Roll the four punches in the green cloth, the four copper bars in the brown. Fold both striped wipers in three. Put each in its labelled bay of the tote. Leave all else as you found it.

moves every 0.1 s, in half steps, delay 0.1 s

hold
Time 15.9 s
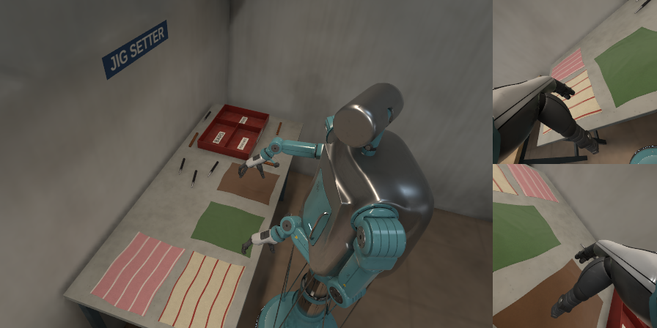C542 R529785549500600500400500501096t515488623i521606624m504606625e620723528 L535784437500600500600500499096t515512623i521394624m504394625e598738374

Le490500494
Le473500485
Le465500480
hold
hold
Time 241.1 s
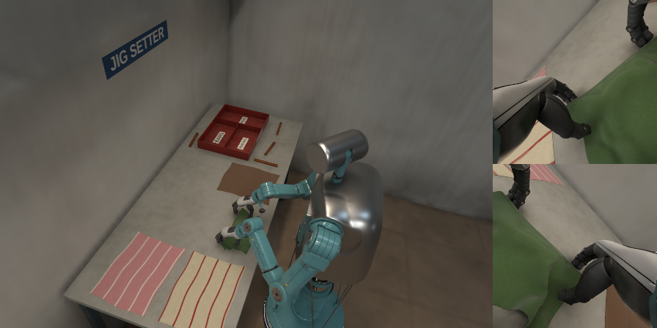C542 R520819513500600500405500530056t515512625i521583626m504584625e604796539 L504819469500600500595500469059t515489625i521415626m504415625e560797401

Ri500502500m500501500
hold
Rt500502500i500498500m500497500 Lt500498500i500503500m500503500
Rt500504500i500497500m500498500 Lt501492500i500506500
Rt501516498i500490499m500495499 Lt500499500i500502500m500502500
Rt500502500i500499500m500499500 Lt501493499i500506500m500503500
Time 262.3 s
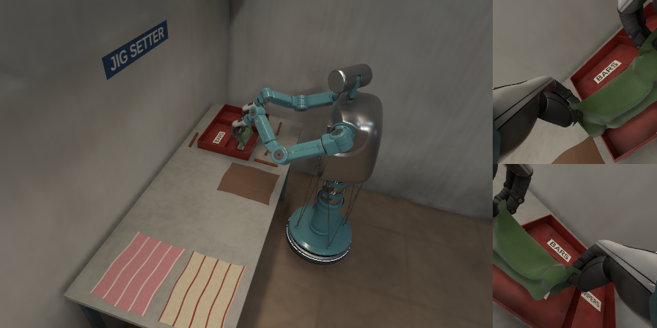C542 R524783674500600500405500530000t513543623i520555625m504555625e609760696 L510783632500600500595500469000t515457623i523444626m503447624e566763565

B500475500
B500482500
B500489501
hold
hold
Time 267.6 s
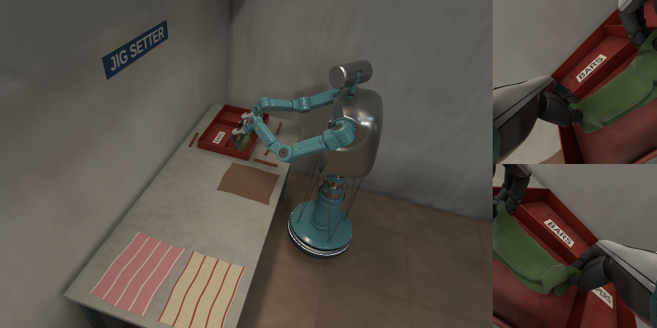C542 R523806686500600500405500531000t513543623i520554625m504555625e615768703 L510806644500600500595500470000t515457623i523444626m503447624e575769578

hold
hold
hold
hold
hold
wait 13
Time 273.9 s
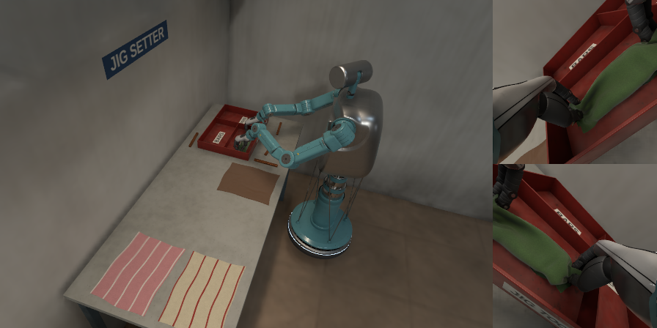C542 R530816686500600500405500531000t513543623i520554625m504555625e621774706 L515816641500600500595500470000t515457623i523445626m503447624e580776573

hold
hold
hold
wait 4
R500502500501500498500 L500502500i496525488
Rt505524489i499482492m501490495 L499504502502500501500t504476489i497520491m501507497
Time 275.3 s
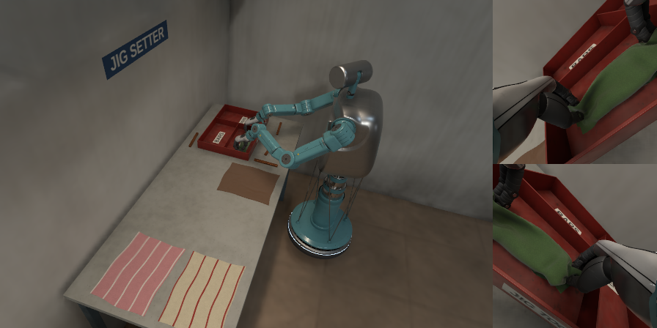C542 R530817686500600500405500531004t515538624i521557625m504558625e621773705 L515817641500600500595500470005t515462624i521442625m504443625e580776573

Rt500496500i500503500m500502500 Lt500504500i500497500m500497500
Rt500501500 Lt500499500i500501500m500501500
Rt500499500i500502500m500502500 Lt500502500i500498500m500498500
R499500502m500503500 L497498500m500498500
R497498503
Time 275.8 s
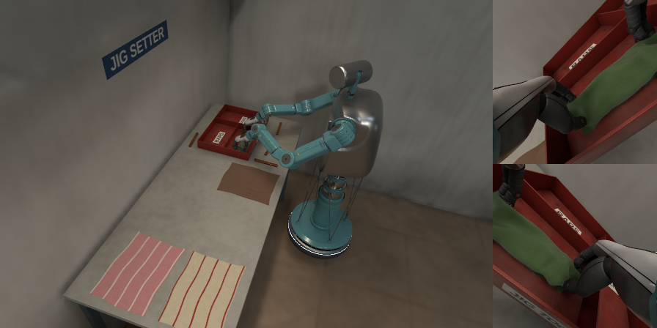C542 R530817686500600500405500531021t515529625i521565625m504564625e621773705 L515817641500600500595500470021t515471624i521435625m504435625e580776573

R499496502t500496500i500503500m500504500 L498496499t500503500i500497500m500497500e493494496
R500492503t500498500m500502500 L498492499t500503500
R502488504t500496500i500504500m500504500 L498488496t500504500i500496500m500496500
R502484504t500498500i500502500m500502500 L498484496
R502480504t500496500i500504500m500504500 L497478495t500504500i500496500m500496500
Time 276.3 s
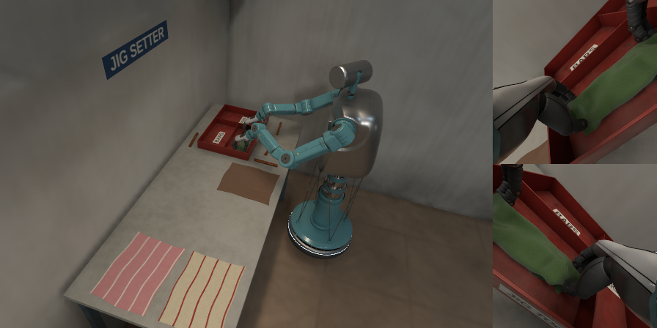C542 R529815687500600500405500531030t515525625i521569625m504569625e621773706 L515815641500600500595500470031t515476624i521431625m504431625e579775572

R502474504t500498500i500502500m500502500 L497472495
R500466506t500497500i500503500m500503500 L500466494t500503500i500497500m500497500
R502460504 L501462496
R502456501 L500458497
R503454500 L503454497
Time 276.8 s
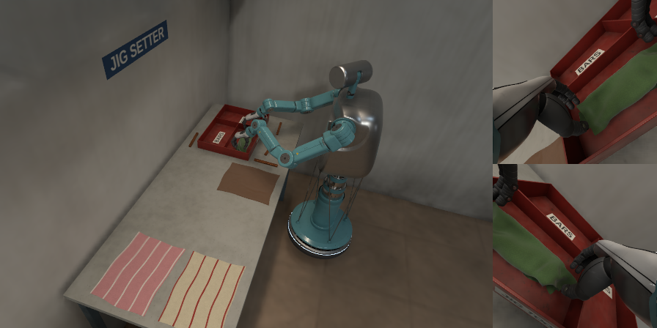C542 R530807688500600500405500531038t515521625i521574625m504574625e620771708 L515808639500600500595500470040t515480624i521426625m504426625e577773571

R507454498 L508454497
R512458495 L514458496
R515466495 L515466495
R517476496 L515474495
R511488496 L510486498
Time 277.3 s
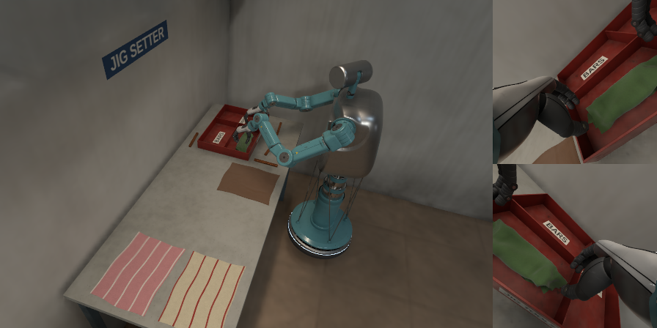C542 R532797687500600500405500531039t515520625i521574625m504574625e619769709 L517797638500600500595500470040t515480624i521426625m504426625e575771570

R504496498
hold
R500500500
hold
Lt501501500i500499500m500501500
Lt500508502i498491502m500510495
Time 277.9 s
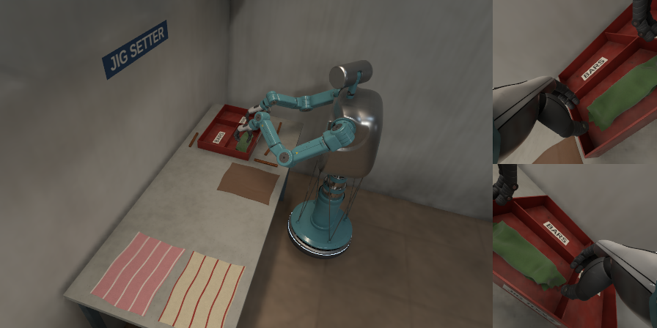C542 R534795686500600500405500531039t515520625i521574625m504574625e619769710 L518795638500600500595500470040t515480624i521426625m504426625e575771570

Lt500519501i496480501m501522480
Lt500525499i495477499m502528461
Lt501523497i496479496m502519457
Lm501507473
Lm500501489
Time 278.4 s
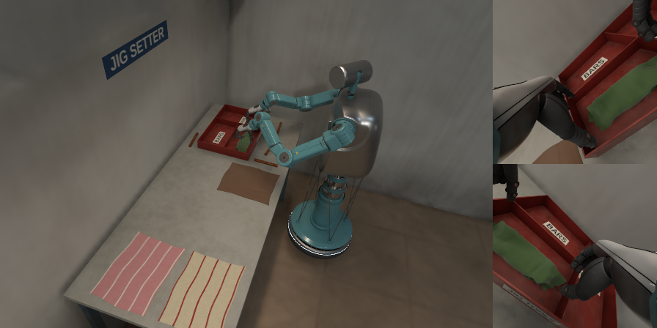C542 R534795686500600500405500531039t515520625i521574625m504574625e619769710 L518795638500600500595500470066t515508624i516398625m506456581e575771570

Lm500500496
hold
hold
Rt501496500i500505501m500496498
Rt500486501i498515502m500483487
Rt500476501i496521501m501471467
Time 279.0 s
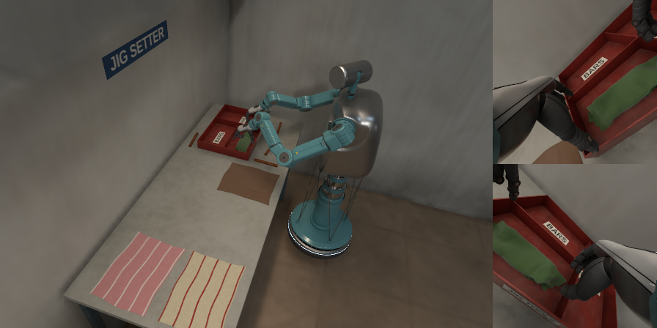C542 R534795686500600500405500531041t515518625i521577626m504571624e619769710 L518795638500600500595500470072t516512623i516395623m506456574e575771570

Rt500473498i495525497m502476459
Rt500481497m502488466
Rm501498485
Rm500499494
Rm500500496
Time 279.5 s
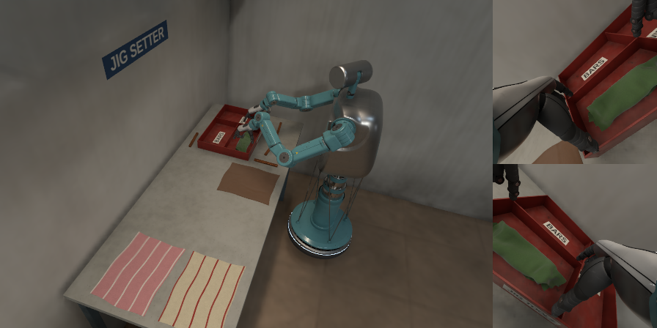C542 R534795686500600500405500531071t515488623i516605624m506543578e619769710 L518795638500600500595500470072t516512623i516395623m506456574e575771570

hold
Rt501501500i500499500 Lt500496502i500504502
R506500502 L497500500t500500501i500501501
R512500508500498500500t500502500i499497501 L493500502t500497501i500504501
R525500514t500503501 L488498505
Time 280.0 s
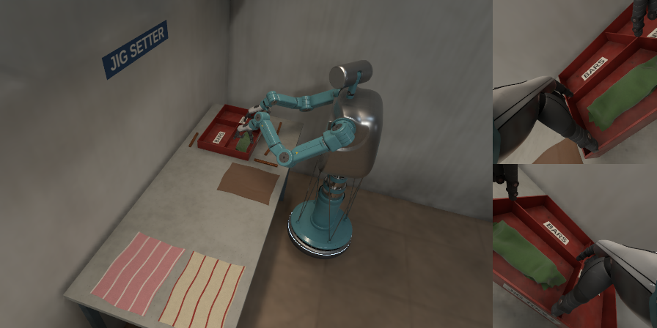C542 R534795687500600500405500530070t515489623i516604624m506543574e620769710 L518795638500600500595500470070t515511623i516396624m506456574e575771570

R538502520500498500500t500506501i500494501 L482498508i500504501
R546502524t500508502i500492502e537510537 L477500509t500497501i500503501
R546502524500498500500t500503500i500497500 L477500509t500493502i500509502m500500499
R544502522t500502500i500498500 L477500509499500502500t499499500i499502500m500501500
R546502524498498499500t500510501i500490501m500500498 L477500509t500496499i500503499m500500501
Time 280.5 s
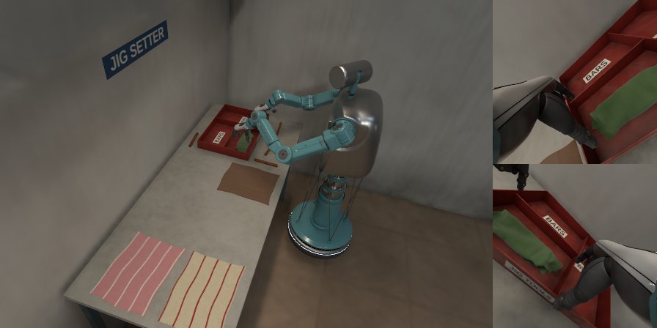C542 R545795692500600501404499529059t515496625i515597626m506543574e627772718 L513795640500600500595500470059t515504625i516405626m506456574e574768573

R546504524498498499500t500501500i500499500m500500501 L477500509t500493499i500501499m500500501
R546504524t500504500i500497500m500500501 L475500510t500496499i500503499
R544504522500498500500i500499499 L475500510t500496500i500505498
R544504522t500504499i500496496 L474498509t500496498i500506496
R546506524t500506495i500495494 L475500507t500495495i500506492
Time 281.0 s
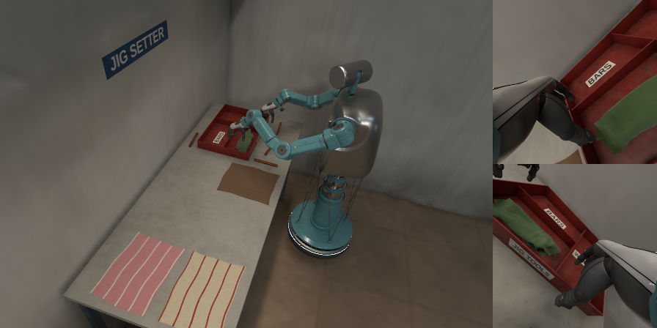C542 R556796698499600500404499527050t516502625i515590625m506543574e638774725 L506795642500600500595500470050t515498624i515410624m506456575e572764577

R546506524t500505494i500495492 L477500509t500494492i500505492
R545510521498498499500t500507488i500496493 L478502510500500500500t500494491i500504492
R544514520t499504492i500495490 L475500510t500495491i500504492
R543518521t499505491 L475502510500498500500t500495491i500504492
R541520523500498500500t501506492i501496493 L477502509500496500500t500495493i500505495
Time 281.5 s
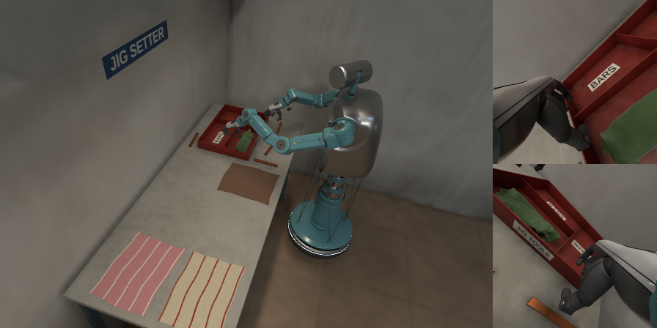C542 R568799704500600500404500526036t515512613i515581612m506543574e651775732 L500795645500600500595500470036t516488612i516419611m506456575e570760583

R541522523t501505494i501495496 L477504509t500495496i500505498
R541524520t501505497i501493498 L478504507499496502500t501495498i501505500
R540526518t500505499 L479506509t501496499i501505500
R538528517t500505500i500495500 L479504509502496501500t501495499i501505500
R529522515i500495500 L483504507i500505500
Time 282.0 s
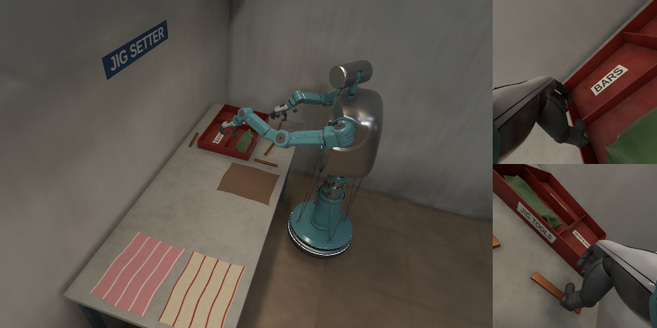C542 R579805709500600500403500525023t516520606i517573607m506543574e664774737 L494796647500600499596500473024t517481607i517427608m506456575e570754589

R518514510 L489502504t500497500
R507506504t500501500 L496502502500498500500t500498500i500502500
Rt501501500 L499500502
Rt500499500i500499500 Li500503499m500500499
Rt501504499i501495499m500500498 Lt500496499i501506498m500500497
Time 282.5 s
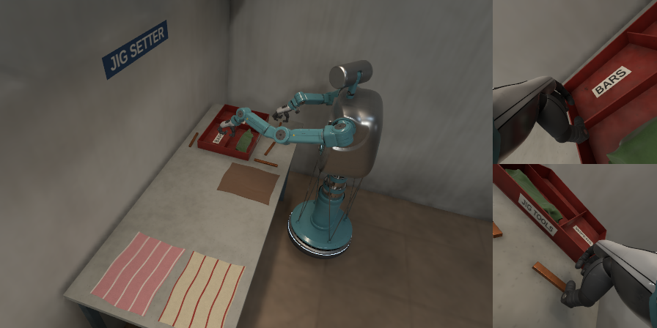C542 R582807711500600500403500525018t517523606i517569607m506543574e670772738 L492797648500600500597500474018t517477606i517431608m506456575e570751592

Rt500501500i500499500m500500499 Lt500499500i500500499m500500499
Rt500505499i500497499m500500499 L500500497t500499501i499498501m500500501
R498500499500498500500t500500501i499503501m500500501 Li499497501 B500501499
R498500496 L500500494 B500501498
R497500495 L499500492500498500500 B501500497
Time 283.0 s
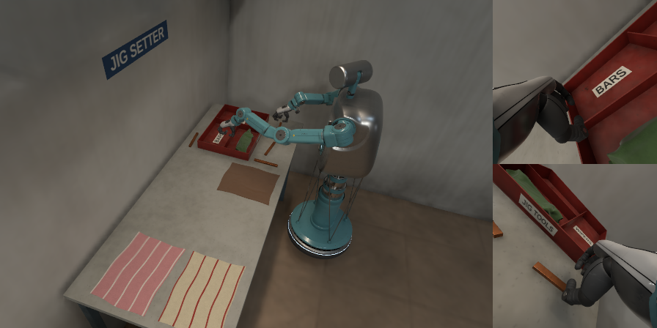C542 R582807711500600500403500525014t517526606i517567607m506543574e670772738 L492796648500600500597500474016t517475607i517432608m506457574e570751592

R497500495500498500500i500501500 L499500489t500500499 B501500496
R495502496 L501500487500498500500 B501500495
R494500492500498500500 L502500483500498500500 B501501493
R494500489500496500500t500500499 L500500479500496500500 B502501492
R492500488 L498500477500496500500 B502501491
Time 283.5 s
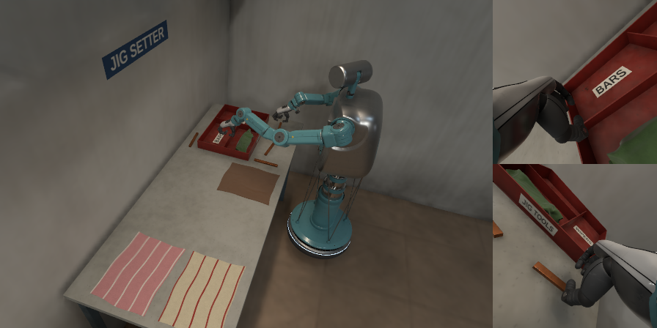C542 R582807711500600500403500525016t517525607i517569608m506543574e670773737 L492796648500600500597500474016t517474606i517432608m506456574e568753591

R491500489500496500500 L498500475500496500500 B502501491
R489500488500496500500 L501500472500496500500 B502501490
R489500485500494500500 L501500469500494500500 B502501489
R489500482500494500500 L501502469500494500500 B503501487
R489500482500494500500 L502502464500494500500e495512466 B503501486
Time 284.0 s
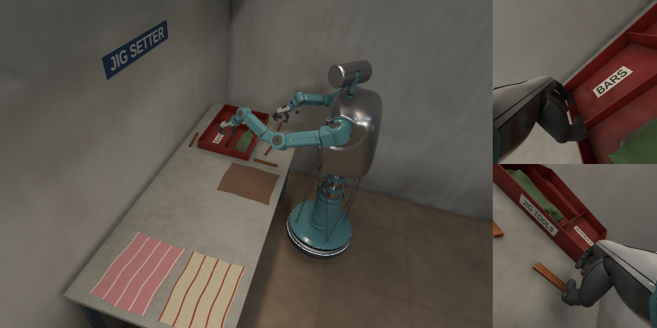C542 R582807711500600500403500525016t517525606i517569608m506543574e671774736 L492796647500600500597500475016t517474606i517432608m506456574e565757588

R486500483500494500500 L500500463500494500500e495512464 B503501485
R486500480500494500500 L501500459498494499500 B503501485
R484500478500492500500 L500500457498494499500 B503501484
R484500478500492500500 L500500455500492500500 B503501483
R484500476500492500500 L501500453500492500500 B504502482
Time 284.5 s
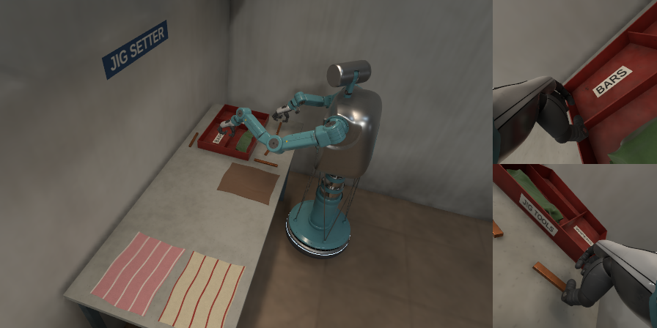C542 R582807711500600500403500525016t517525606i517569608m506543574e671776734 L492796648500600499597500474016t517474606i517432608m506456574e561761585

R484500476500492500500 L501500450500492500500 B504502481
R481500476500492500500 L501502450500492500500 B504502481
R481500476500492500500e477500496 L502500449500492500500 B504502480
R481500473500492500500 L502500446500492500500 B504502479
R480500472500492500500 L502502443500490497500 B504501479
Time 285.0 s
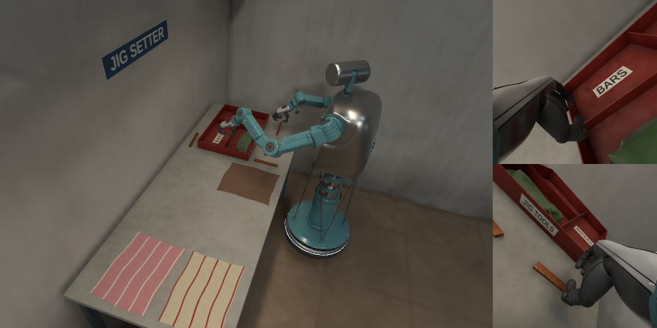C542 R582807711500600500403500525016t517525606i517569608m506543574e671778731 L492796647499600500597501474016t517474606i517432608m506456574e557765582

R480500472500490500500 L500500442498490499500 B505501479
R481500473500490500500 L500500442500490500500 B505502478
R481500470500490500500 L500500442500490500500 B505502477
R479498469500490500500 L503500439498490499500 B504502477
R478500470500490500500 L503500439498490499500 B504502476
